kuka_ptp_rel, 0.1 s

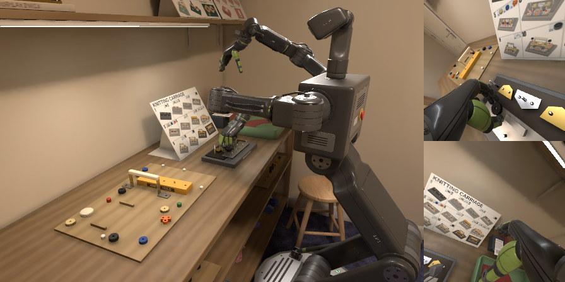R joints 113 36 -78 83 -102 93 -134, 562 -178 383, 0 0 -100, 100 0 0, 96, tips 15 -12 123, 21 106 124, 4 106 125, -13 107 122, -28 104 102. L joints 90 0 -106 87 75 -107 153, 448 10 53, -1 0 -100, -40 -92 0, 30, tips 15 -25 125, 24 -69 125, 6 -70 125, -10 -40 66, -22 -39 60. Torso joints 378. Base. Camera -219 1031 574, 56 -74 -37, -80 -59 -1

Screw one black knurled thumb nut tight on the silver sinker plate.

R: PTP_REL {A1 0.05, A2 -0.01, A3 0.01, A4 -0.08, A5 0.03, A6 0.03, A7 -0.06}
L: PTP_REL {A1 -0.03, A2 -0.15, A3 0.11, A4 -0.36, A5 0.25, A6 -0.19, A7 -0.03}
L: GRIP(29.7)
